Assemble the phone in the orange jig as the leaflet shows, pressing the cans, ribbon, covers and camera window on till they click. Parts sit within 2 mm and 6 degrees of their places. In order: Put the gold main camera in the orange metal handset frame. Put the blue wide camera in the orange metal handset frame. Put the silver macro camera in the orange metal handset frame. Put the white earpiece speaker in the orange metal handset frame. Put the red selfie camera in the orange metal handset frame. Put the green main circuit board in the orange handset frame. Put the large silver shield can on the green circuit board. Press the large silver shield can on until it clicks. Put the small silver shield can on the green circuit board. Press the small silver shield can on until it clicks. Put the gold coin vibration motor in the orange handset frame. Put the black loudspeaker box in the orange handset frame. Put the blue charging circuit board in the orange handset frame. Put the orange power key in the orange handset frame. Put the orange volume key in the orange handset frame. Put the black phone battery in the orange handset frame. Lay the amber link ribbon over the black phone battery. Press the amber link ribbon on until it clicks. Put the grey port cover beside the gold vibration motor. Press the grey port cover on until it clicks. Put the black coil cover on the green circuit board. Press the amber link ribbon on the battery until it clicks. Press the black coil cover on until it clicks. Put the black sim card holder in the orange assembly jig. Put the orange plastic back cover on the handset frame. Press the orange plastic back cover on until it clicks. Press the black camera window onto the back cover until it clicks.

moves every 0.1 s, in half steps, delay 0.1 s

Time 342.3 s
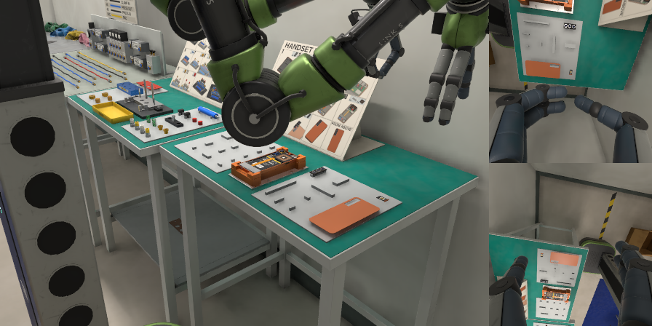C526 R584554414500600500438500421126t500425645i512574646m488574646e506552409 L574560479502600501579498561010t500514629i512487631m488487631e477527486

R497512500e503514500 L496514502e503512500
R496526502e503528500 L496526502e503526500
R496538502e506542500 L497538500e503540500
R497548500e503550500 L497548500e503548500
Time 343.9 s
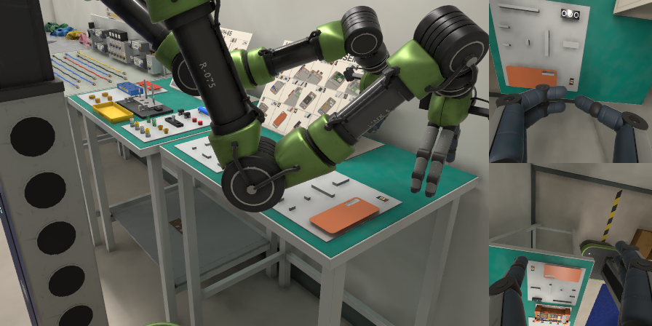C526 R584585415500600500438500421126t500425645i512574646m488574646e505581409 L574591479502600501579498561010t500514629i512487631m488487631e477556486

R497552500e501552499 L497552500e501550499
R497550500e503552500 L497550500e503550500
R497548500e503552500 L497548500e503550500
R497548500e503552500 L497548500e503550500
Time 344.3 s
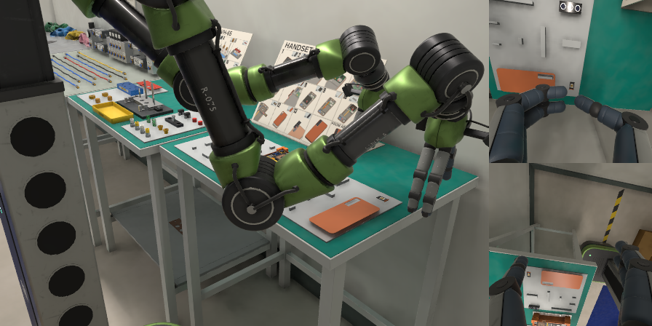C526 R584594415500600500438500421126t500425645i512574646m488574646e505590409 L574600479502600501579498561010t500514629i512487631m488487631e477564486

R497550500e503552500 L497550500e503550500
R497552500e503552500 L497552500e501552499
R497550500e503552500 L497550500e503552500
R497544500e507552498 L497544500e504550498
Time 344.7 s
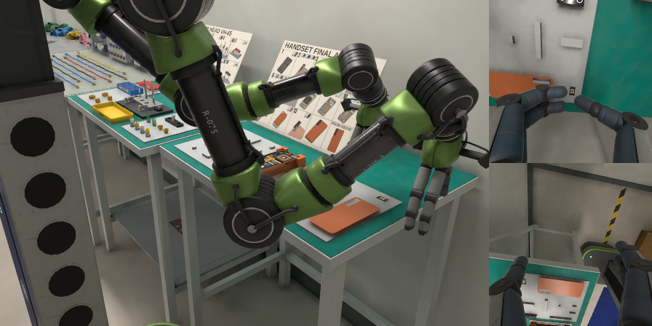C526 R584603414500600500438500421126t500425645i512574646m488574646e505599409 L574609479502600501579498561010t500514629i512487631m488487631e477573486

R497532500e510546498 L497534500e504544498
R497520500e508530500 L497520500e504528498
hold
hold
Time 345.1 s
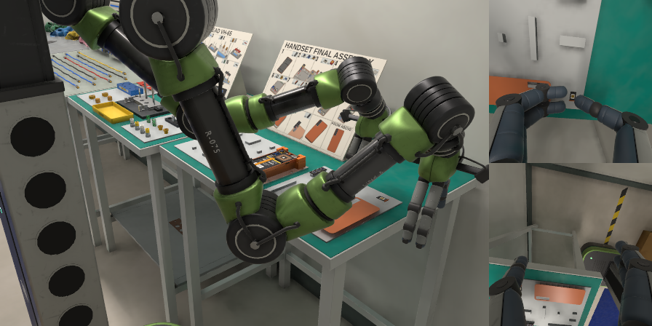C526 R584608414500600500438500421126t500425645i512574646m488574646e506607409 L574615479502600501579498561010t500514629i512487631m488487631e477581486

hold
Rt500504500i500496500m500496500 L505512494
Rt500513500i500488500m500488500 L516528482
Ri500488500m500488500 L535552464
Rt500512500i500489500m500489500 L548568452501498499500
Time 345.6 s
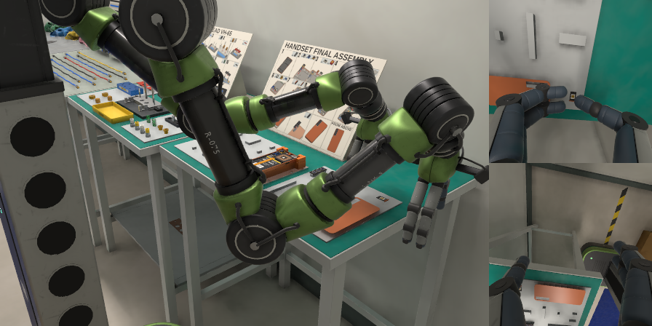C526 R583608414500600500438500421126t500427645i512571647m488571647e506607409 L574616479501600501579498561010t500514629i512487631m488487631e478581485

Rt500512500i500489500m500489500 L545566452
Rt500512500i500488500m500488500 L536550463501500499500
Rt500512500i500488500m500489500 L520528478
Rt500512496i500488498m500489498
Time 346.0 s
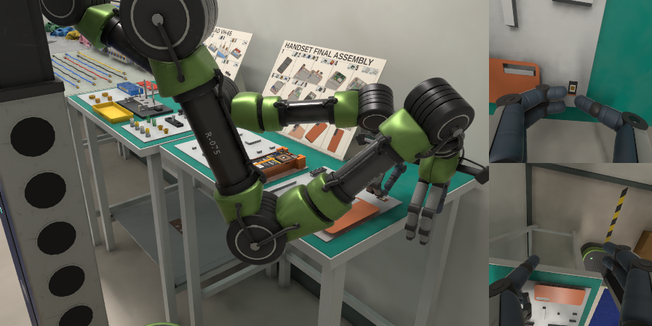C526 R584609414500600500438500421091t500446646i512554647m488554647e506607409 L583627471501600502579498562010t500514629i512487631m488487631e484571481

Rt500512492i500488493m500488493
Rt500505499i500496500m500496500
Rt500510498i500492499m500492500
Rt500502500i500499500m500499500
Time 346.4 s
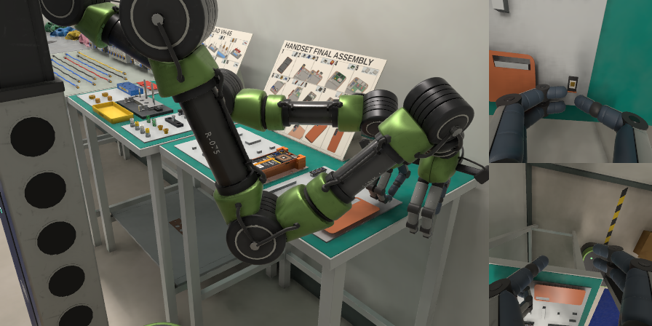C526 R584609414500600500438500421065t500459641i512540643m488541643e506607409 L584629469502600502579498562010t500514629i512487631m488487631e486569480

Rt500508497i500493497m500492497
Rt500511496i500491497m500490497
Rt500497497i500502497m500502497
Rt500496500i500503500m500503500
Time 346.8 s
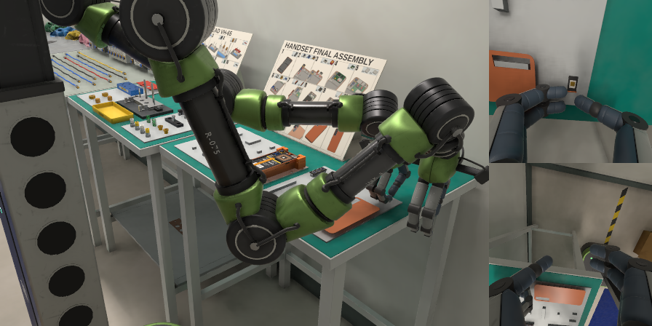C526 R584609414500600500438500421050t500467639i512534642m488534642e506607409 L584629469502600502579498561010t500514629i512487631m488487631e486569480

Rt500500499i500500499m500500499
Rt500497500i500502500m500503500 L497500500
Rt500501499i500499499m500499499 L497506500
Rt500503498i500498499m500498499 L497510500
